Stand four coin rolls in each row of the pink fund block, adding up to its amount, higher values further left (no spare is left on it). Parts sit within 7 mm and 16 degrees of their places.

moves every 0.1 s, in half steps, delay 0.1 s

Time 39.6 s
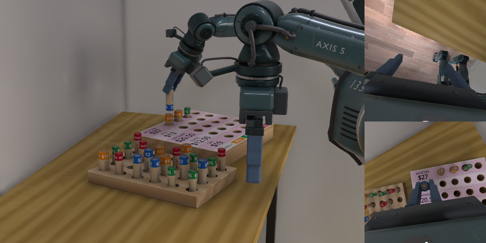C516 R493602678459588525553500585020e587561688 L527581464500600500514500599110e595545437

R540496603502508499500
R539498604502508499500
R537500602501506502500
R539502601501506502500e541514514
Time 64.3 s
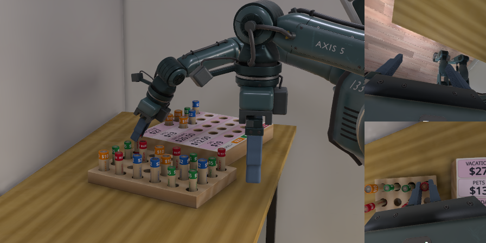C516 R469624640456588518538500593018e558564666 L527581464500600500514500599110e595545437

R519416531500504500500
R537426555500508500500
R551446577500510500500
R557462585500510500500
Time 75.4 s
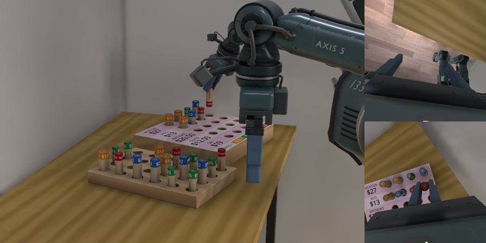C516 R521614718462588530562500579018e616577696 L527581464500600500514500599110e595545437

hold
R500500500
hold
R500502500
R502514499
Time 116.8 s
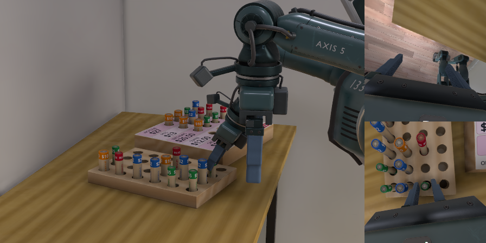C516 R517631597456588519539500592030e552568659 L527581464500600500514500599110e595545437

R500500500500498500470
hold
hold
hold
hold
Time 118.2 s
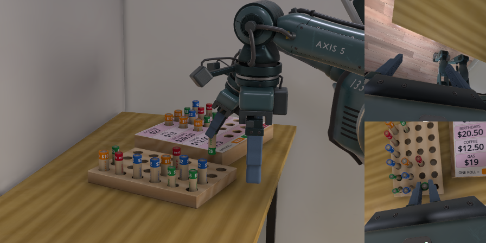C516 R518611606457588519541500591017e559559665 L527581464500600500514500599110e595545437

R507478608500512500500
R506486611500512500500
R506492611502512499500
R506496611502512499500e579520551
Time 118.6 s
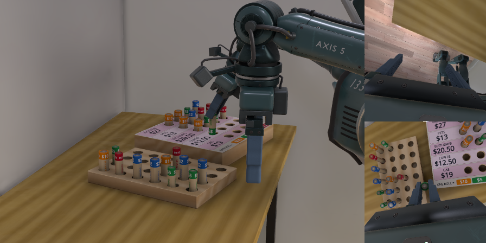C516 R520607631459588523550501587017e579563684 L527581464500600500514500599110e595545437

R506498611501512502500e581520544
R506498611501512502500
R508502610500512500500
R508508610502512499500
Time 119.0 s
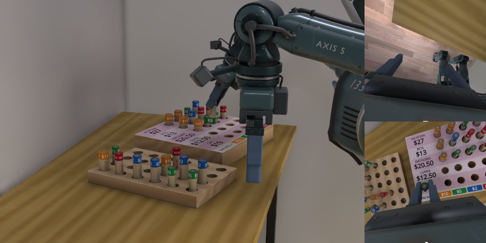C516 R521607654461588527557501582017e595568692 L527581464500600500514500599110e595545437

R508518600503510500500
R505530576500508500500
R502534549500506500500
R501534522
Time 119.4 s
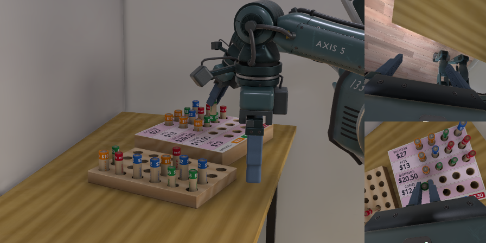C516 R522612671462588529562500579017e605574695 L527581464500600500514500599110e595545437

R501524504
R500512500
hold
hold
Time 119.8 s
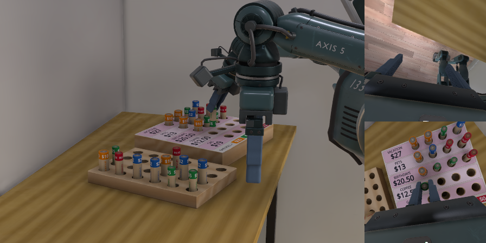C516 R522616672463588529562500578017e606575695 L527581464500600500514500599110e595545437

R502512496
R502528496
R503536498
R502536499
R500540500
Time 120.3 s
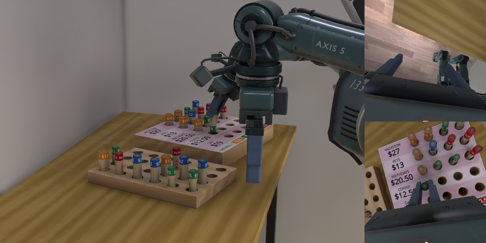C516 R522620671463588530562500578017e606576695 L527581464500600500514500599110e595545437

R500546500
R500540500
R502526499
R502512499
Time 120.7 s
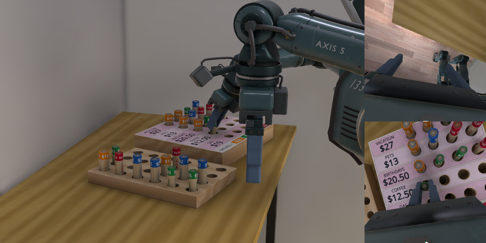C516 R522629671463588530562500578017e606578695 L527581464500600500514500599110e595545437

R500504500
hold
hold
hold
R500500500500500500512
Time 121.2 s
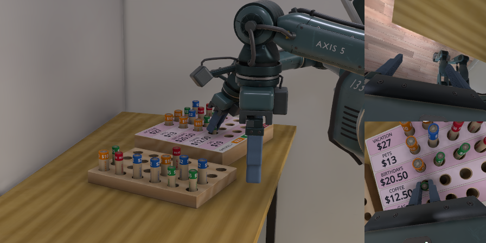C516 R523631671463588530562500578017e606578695 L527581464500600500514500599110e595545437

hold
hold
hold
R500498500
R500482500
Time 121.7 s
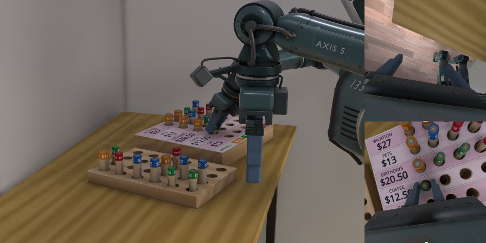C516 R523631671463588530562500578029e606578695 L527581464500600500514500599110e595545437

R499460498
R492440493e489476496
R479428486500498500500e475470494
R459434469500494500500
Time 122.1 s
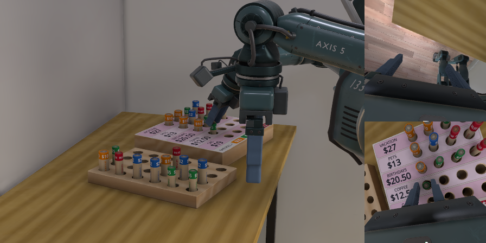C516 R521621670462588529562500579029e604574695 L527581464500600500514500599110e595545437

R440448450500492500500
R426464438500492500500
R419478433500490500500
R418492432500490500500
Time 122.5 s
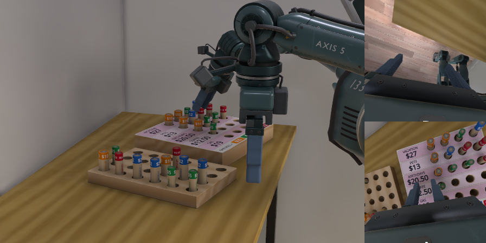C516 R508611660461588527558500582029e587568689 L527581464500600500514500599110e595545437

R419498433500490500500
R419500433501490502500
R418500432501490502500
R418500432500490500500e427488437
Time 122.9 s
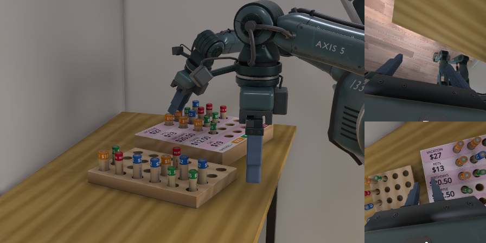C516 R491611646459588525551500586029e569566678 L527581464500600500514500599110e595545437

R419500433498490501500
R418500434500490503500
R418502434501488502500
R419506433501488502500
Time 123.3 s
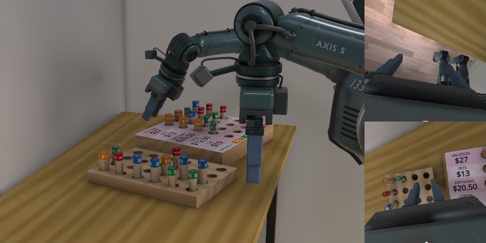C516 R474611632457588521545500589029e555565663 L527581464500600500514500599110e595545437

R423514435500490500500
R436524448498492501500
R452534463500494503500
R474536482
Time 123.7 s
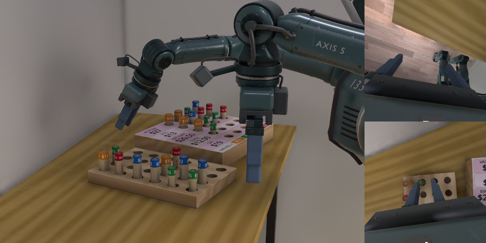C516 R460613620457588519539500592029e547568650 L527581464500600500514500599110e595545437

R491530494
R498516501
R501506502500500500500
hold
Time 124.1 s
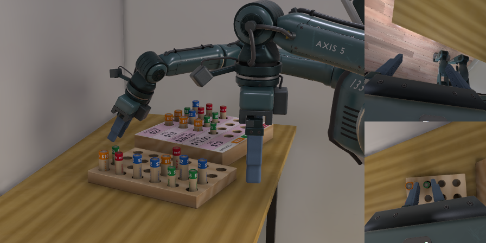C516 R457619618455588518538500592029e545571646 L527581464500600500514500599110e595545437

hold
hold
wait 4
R498518501
R496538501e498512497
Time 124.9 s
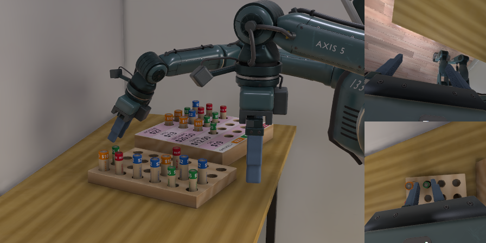C516 R457621618455588518538500592029e545572647 L527581464500600500514500599110e595545437

R497550500
R499546498
R500532500
R500516500
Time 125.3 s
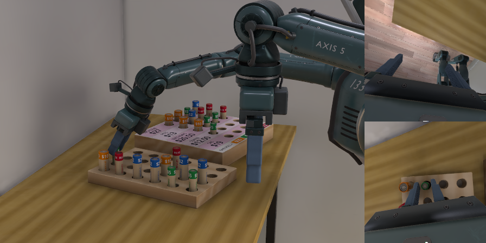C516 R456630618456588518538500592029e545576646 L527581464500600500514500599110e595545437

R500504500
R500502500
hold
R500500500500500500471
hold
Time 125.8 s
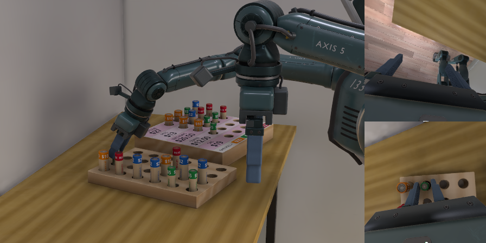C516 R456631618456588518538500592029e545576646 L527581464500600500514500599110e595545437

hold
hold
hold
hold
R500488500
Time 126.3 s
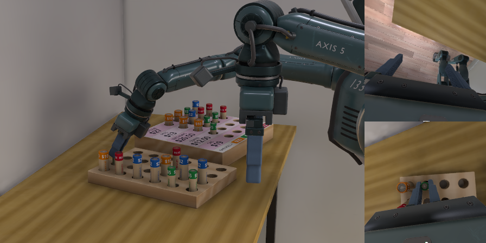C516 R456631618456588518538500592017e545576646 L527581464500600500514500599110e595545437

R500470500
R501444502
R504424505
R519420518500502500500
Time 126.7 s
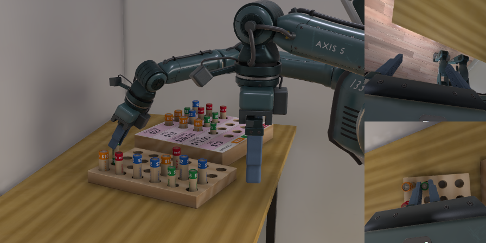C516 R457623618456588518538500592017e545574646 L527581464500600500514500599110e595545437

R545428539500506500500e531454551
R564446557500508500500
R575462569500508500500
R580478572499508498500
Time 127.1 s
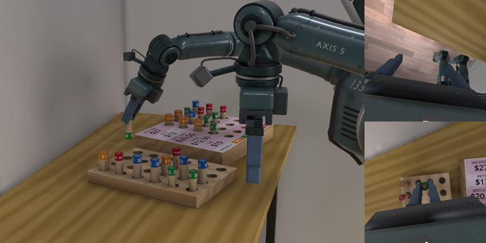C516 R466609627456587520542500591017e551565656 L527581464500600500514500599110e595545437

R583486573499510498500
R584492574500510500500
R583496573502510499500
R584500574500510497500e574502562
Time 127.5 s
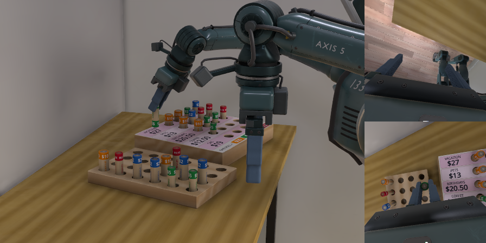C516 R484606642457587523548501588017e565564673 L527581464500600501514499599110e595545437

R584500574499510498500e583504560
R584500574500510500500
R584502574500510500500
R583500573502510499500
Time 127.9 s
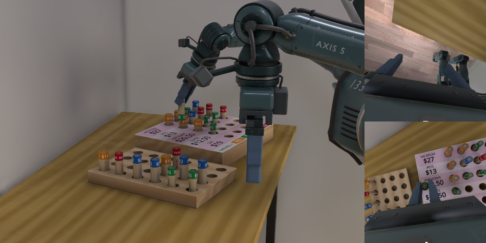C516 R503606659459588526554501584017e586567689 L527581464500600501514499599110e595545437

R584500574502510499500
R581504574500508500500
R582510576499508498500
R572516566499508498500
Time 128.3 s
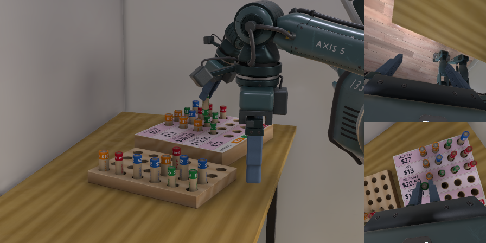C516 R519607673461587528559501581017e601571694 L527581464500600500514499599110e595545437

R559528551502508499500
R537536532
R516536515500502500500
R504524502
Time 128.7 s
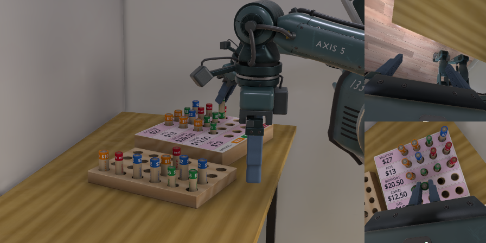C516 R529613682462588530562500578017e617578696 L527581464500600500514500599110e595545437

hold
R499502498
hold
R500500500
R500508500
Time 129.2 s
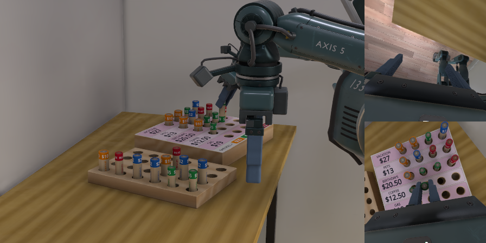C516 R530615682462588530562500578017e618579696 L527581464500600500514500599110e595545437

R500522497
R500532497
R499534498
R500538500
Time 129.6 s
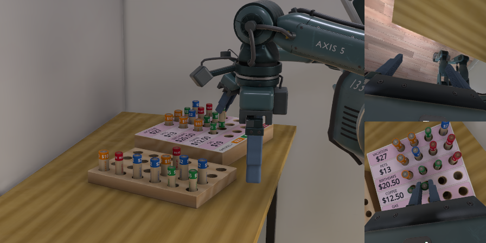C516 R529621682462588530563500578017e618579696 L527581464500600500514500599110e595545437

R500546500
R502544499
R502534499
R500518500
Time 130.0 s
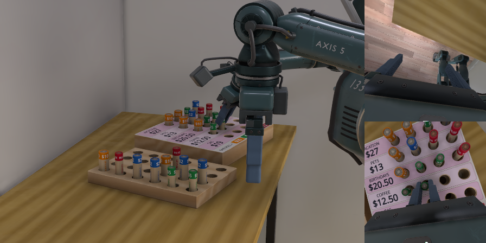C516 R529630682462588530563500578017e618580696 L527581464500600500514500599110e595545437

R500508500
hold
hold
R500500500500500500512
hold
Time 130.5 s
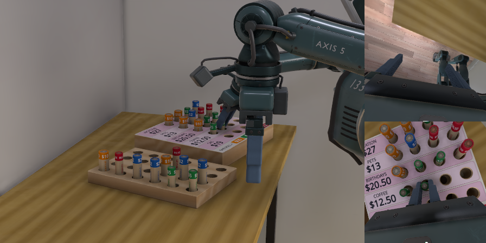C516 R529631682462588530563500578017e618580696 L527581464500600500514500599110e595545437

hold
hold
R500488500
R500468500
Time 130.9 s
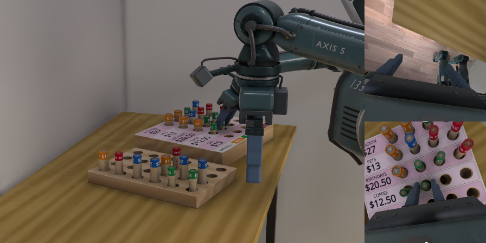C516 R529630682462588530563500578029e618580696 L527581464500600500514500599110e595545437

R497448492
R492432476500498500500
R483432450500494500500
R474444422499492498500e434464492
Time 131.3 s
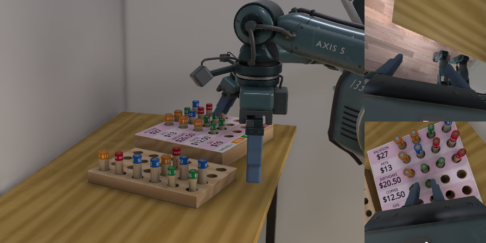C516 R528618677461588529561500579029e614578696 L527581464500600500514500599110e595545437

R466460403499492498504e419458489
R465474394500492500500e410458480
R465488391500490500500e407464473
R464492389500490500500e403464465
